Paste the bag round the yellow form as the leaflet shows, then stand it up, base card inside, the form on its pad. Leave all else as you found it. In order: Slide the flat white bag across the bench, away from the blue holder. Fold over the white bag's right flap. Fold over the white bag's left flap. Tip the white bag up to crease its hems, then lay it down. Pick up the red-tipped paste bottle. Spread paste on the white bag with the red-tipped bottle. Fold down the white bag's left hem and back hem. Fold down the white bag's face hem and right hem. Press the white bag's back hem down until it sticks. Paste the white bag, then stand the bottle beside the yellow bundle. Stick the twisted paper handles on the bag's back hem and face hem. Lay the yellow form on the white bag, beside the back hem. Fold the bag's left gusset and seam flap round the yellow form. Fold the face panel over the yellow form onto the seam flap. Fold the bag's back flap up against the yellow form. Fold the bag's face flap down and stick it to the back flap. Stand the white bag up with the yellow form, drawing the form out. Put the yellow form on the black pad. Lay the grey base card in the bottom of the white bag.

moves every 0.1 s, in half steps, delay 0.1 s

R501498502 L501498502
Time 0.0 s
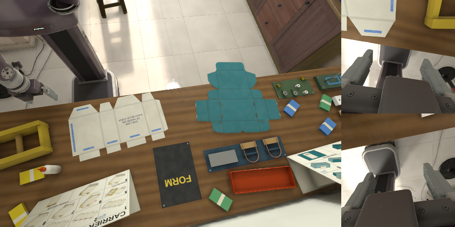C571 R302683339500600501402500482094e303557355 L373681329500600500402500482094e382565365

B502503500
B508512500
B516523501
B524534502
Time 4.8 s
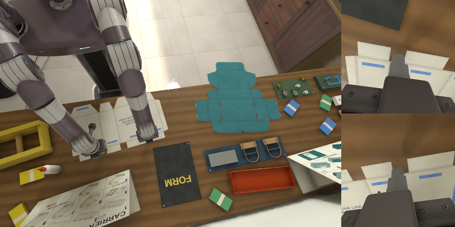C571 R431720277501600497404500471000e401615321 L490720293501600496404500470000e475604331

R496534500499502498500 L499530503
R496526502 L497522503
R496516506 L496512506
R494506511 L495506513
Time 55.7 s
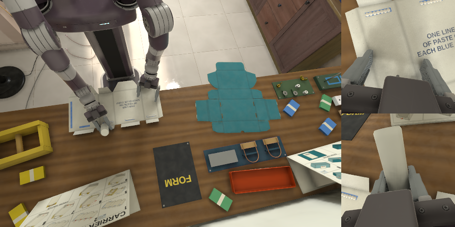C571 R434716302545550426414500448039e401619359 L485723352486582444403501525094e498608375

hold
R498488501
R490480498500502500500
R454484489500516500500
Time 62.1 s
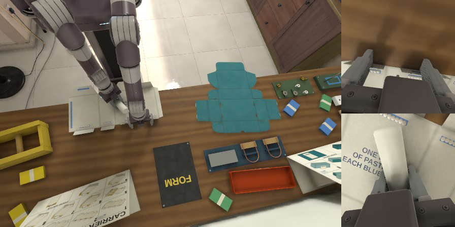C571 R444724342526593474428500430039e418603369 L479719314502599489402500481094e472605360

L493504534
L494512531
L493518529
L494522522
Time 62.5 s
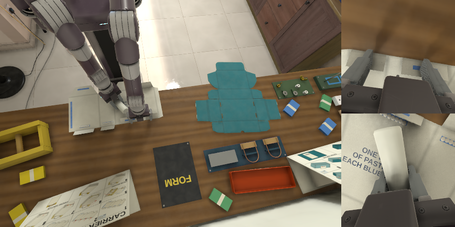C571 R444724342525593474428500430039e418603369 L478721320502599489402500481094e472603360

L497524514499500498500
L498522505
L499522503501500497500
hold
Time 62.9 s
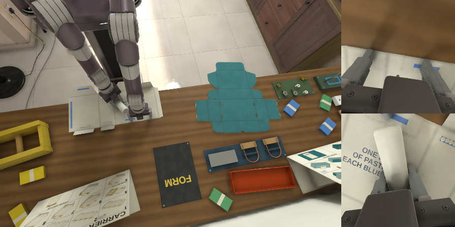C571 R444724342526593473428500430039e418603369 L478724322503599489402500481094e472606360

L501524502
hold
hold
hold
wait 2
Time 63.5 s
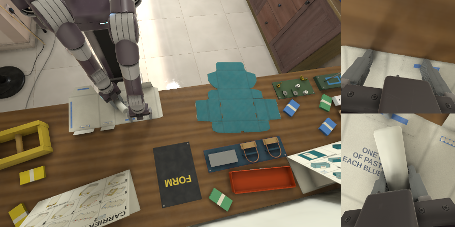C571 R444724342526593474428500430039e418603369 L478724322502599490402500481094e472606360

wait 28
R493482499 L496486500
R482460499500502500500 L487454495
R449460494503514501500 L456444473492500497500
R412478492505526502500 L421458462488500497500
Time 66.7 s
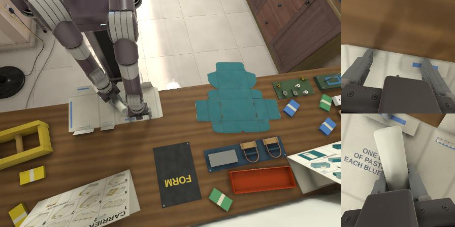C571 R442719341525593474427500432039e415596369 L476718320503599490402501481094e468599361

R392492488505530502500 L402476455488500497500
R389498485504532505500 L400486449488500498500
R391500484504532505500 L398492446487500499500
R392500486506532504500 L399492448487500499500
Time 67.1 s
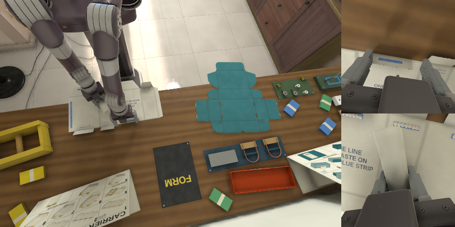C571 R419717339517595473414502450039e402593362 L455713310505598481402501481094e453600361

R390500486507532506500 L397490448487500499500
R390500486505532507500 L398490450487500499500
R399500489504530505500 L397488448485500500500
R414504491504526505500 L405490452487500499500
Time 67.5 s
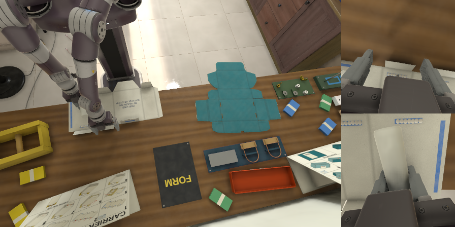C571 R396717336509596475404501471039e387592357 L432712298507596471402501481094e439608362

R444516496502516504500 L444494472491500499500
R473528498501508502500 L483498492
R493532499
R498532501
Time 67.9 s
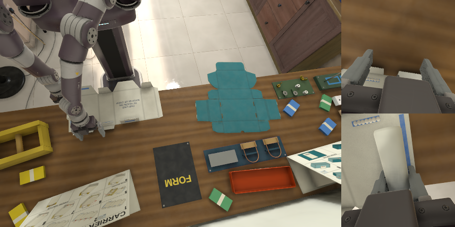C571 R386722335505597476402501481039e382597354 L422711293507594466402501480094e435612363

R499518503 L501498502
R499508503
hold
hold
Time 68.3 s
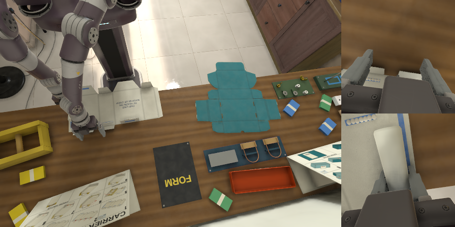C571 R386724335505597476402500481039e382599354 L422710293507594466402500481094e435612363

hold
hold
L503500501
hold
hold
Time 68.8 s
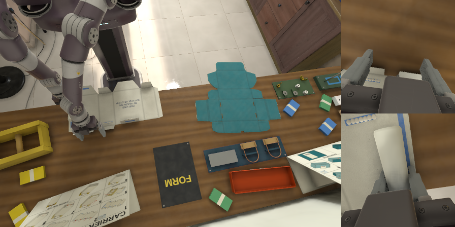C571 R386724335505597476402500481039e382599354 L422711293507594466402500481094e436612363

hold
L499520503
L498542505
L499548507
L497538508
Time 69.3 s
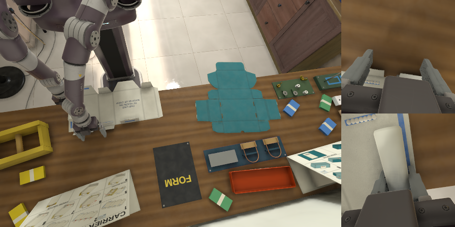C571 R386724335505597476402500481039e382599354 L422717294507594466402500481094e435619364

L497526512
L496512517
L496494521
L496480526
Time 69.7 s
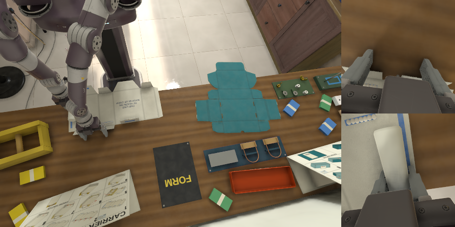C571 R386724335505597476402500481039e382599354 L421721296507594466402500481094e434620364

L494480531
L493486535
L493496535
L493504535
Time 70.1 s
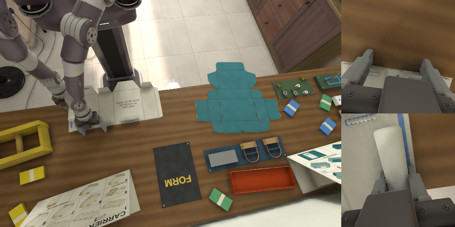C571 R386724335505597476402500481039e382599354 L420718303507594466402500481094e433612366

L495514535503500501500
L496518530
L496522521
L499526513501500497500
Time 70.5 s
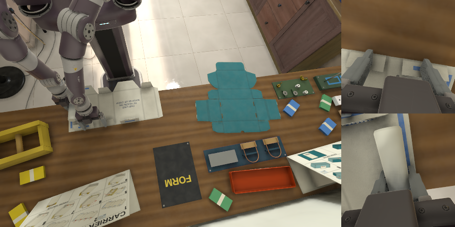C571 R386724335505597476402500481039e382599354 L419721309506594466402500481094e431613368

L501524506
L503524501501500497500
L502524499
hold
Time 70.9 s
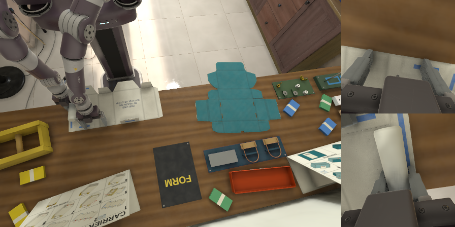C571 R386724335505597475402500481039e382599354 L419723310507594466402501481094e431615368

hold
hold
hold
hold
hold
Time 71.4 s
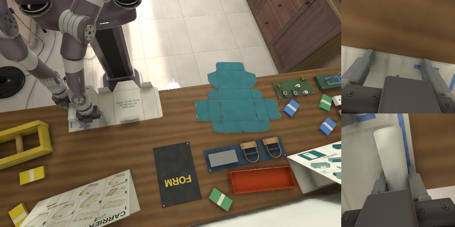C571 R386724335505597475402500481039e382599354 L419723310507594466402500481094e431614368

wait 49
L502498499
L502474499
L506450499
L518440501
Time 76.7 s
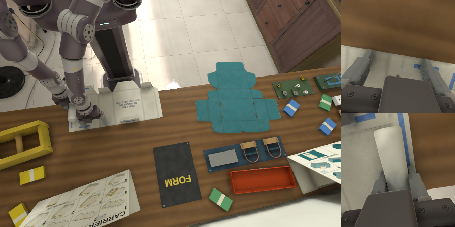C571 R386724335505597477402500481039e382599354 L419719309508594467402501481094e431609368

L550456500504500500500
L582478499512500502500
L598492499514500503500
L602496500514500503500
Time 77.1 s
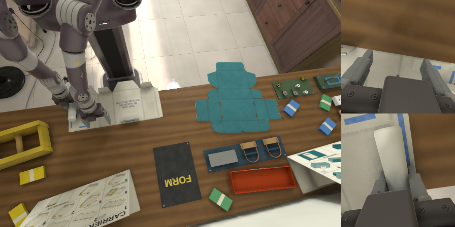C571 R386724335505597476402500481039e382599354 L432712309507596472402501481094e442600364

L603498501512498503500
L603500501512498503500
L602500500512500503500
L593500499512500503500
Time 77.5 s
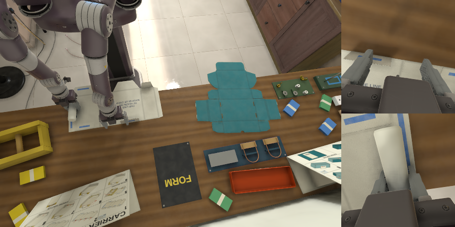C571 R386724335505597476402500481039e382599354 L455712309504598482402500480094e458599360

L556500500
L520498500502502499500
hold
hold
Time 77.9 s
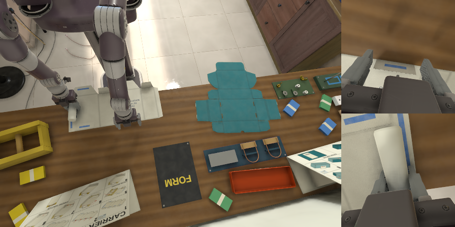C571 R386724335505597476402500481039e382599354 L465712309502599486402499481094e463600360

hold
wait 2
L498500501
hold
hold
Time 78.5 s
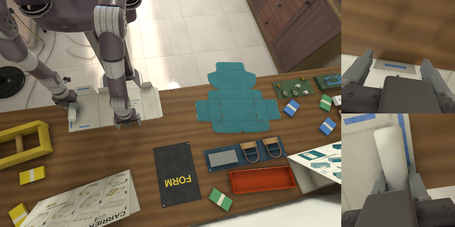C571 R386724335505597476402500481039e382599354 L465712309502599486402500481094e463600360

L498522510502498499460
L495542519502498499460
L494536527500500500460
L495522533500500500466
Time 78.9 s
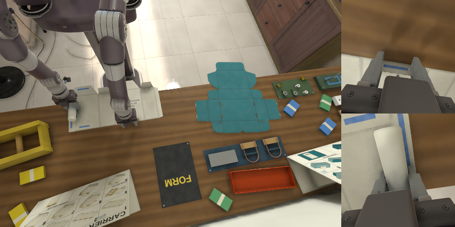C571 R386724335505597476402500481039e382599354 L464718312503599487402500480052e462604360

L495518533
L494520531
L494522522
L497524514
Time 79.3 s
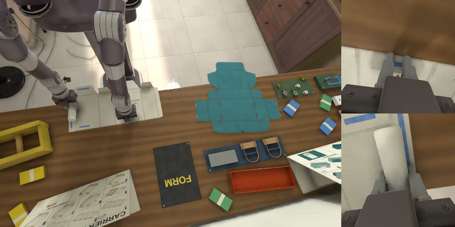C571 R386724335505597476402500481039e382599354 L463723318503599487402500480020e461605360

L498522505
L499522503
L499524503500500500500
hold
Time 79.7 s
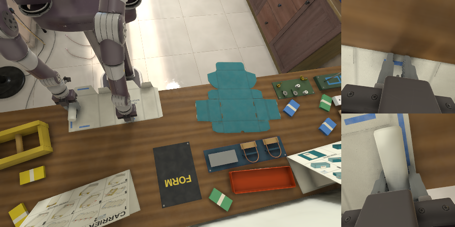C571 R386724335505597475402500481039e382599354 L463724319503599486402500480020e461606360

hold
hold
hold
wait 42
R505466502 L503490507
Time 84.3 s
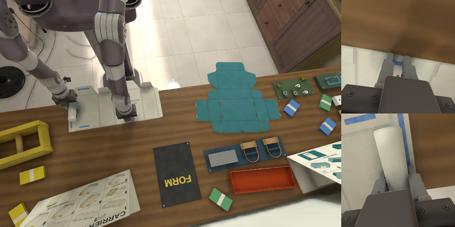C571 R386724335505597475402500481039e382599354 L463724319503599487402500481020e461606360

R518428501500498500500 L510460518498504501500
R551432493491490495500 L528452540491516499500
R585462494483482490500 L545470570488528497500
R585482494480482489500 L544486568488526497500
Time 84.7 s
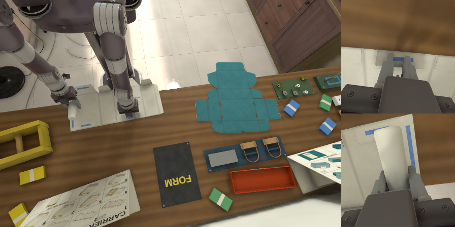C571 R396713333509595470403502475039e388589358 L468717327502598482400501492020e466595363

R565490494485486491500 L532496549491518495500
R551496493491488493500 L525500537492514492500
R545498494491490493500 L522500536492510492500
R543496494491490493500 L522500536492510492500
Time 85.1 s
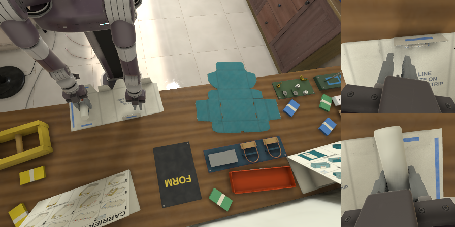C571 R408712331517591463406504466039e395590361 L475716336503597474400504504020e470594372

R554494494489488494500 L527500543494514496500
R585494490483482492500 L537500560494522502500
R612492487477478488500 L538502568495526509500
R623490488476476484500 L524510551498520512500
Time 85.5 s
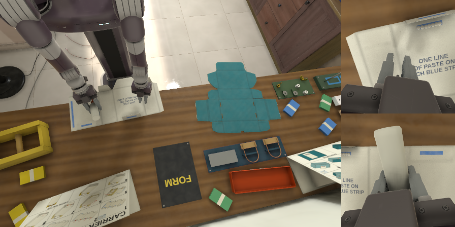C571 R425711329527585455411504454039e404593364 L482716348498595470402504519020e480593376

R625490487476474484500 L512520528499512509500
R623490486474472485500 L503524512
R623490486474472485500 L498524505
R619488488476474484500 L499524503
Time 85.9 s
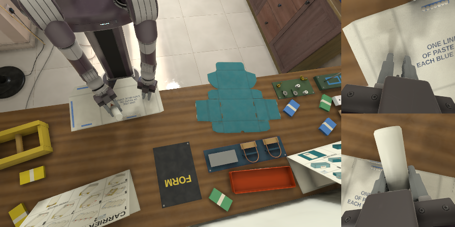C571 R453710325545572448423502437039e415601369 L484721351492595470403500524020e485597376

R605488492479478487500 L499522503
R561492495488486492500 Le486522543
hold
R498498501
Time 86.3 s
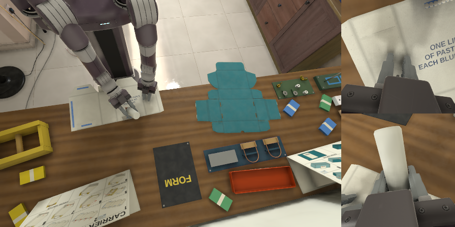C571 R467709323555564446430500429039e419606370 L484724351493595470403500524020e486600375

hold
R490502511504500505500 L499498503500492500540
R461516541517500519500 L503472501502468499540
R436526569528498529500 L504448498502444499540
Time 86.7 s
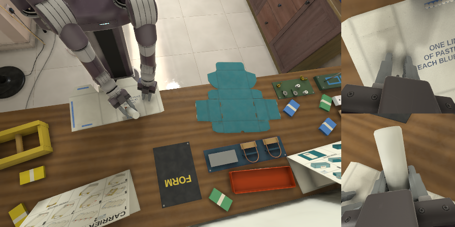C571 R464710327551571450430500429039e419603371 L485722351496595470401500513056e484597376

R426526582532498534500 L502440495500434500538
R427528579533498536500 L501448482502442499500
R439528565529498533500 L494470450510470502500
R453528548524498525500 L489488418516492506500
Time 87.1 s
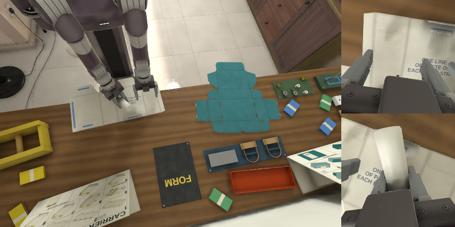C571 R449716343531590470431499427039e419597372 L484711346506596473403499475094e477588376

R472530527514500513500 L488498405520500507500
R488534512 L486502406519502505500
R496532506500500500500 L485504409517502504500
R498526505 L486502421513500501500
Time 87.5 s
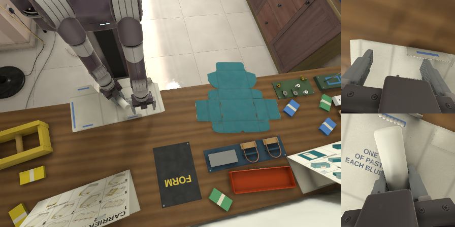C571 R446724347526594476431500427039e420601372 L482712325502599487403499475094e474595368

R497514503 L492500456
hold
hold
hold
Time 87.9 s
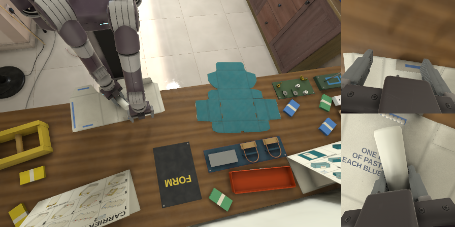C571 R446724347526593475431500427039e420602372 L481712319503599490403500475094e473598365

hold
L503520507
L509538516500498500500
L505532522
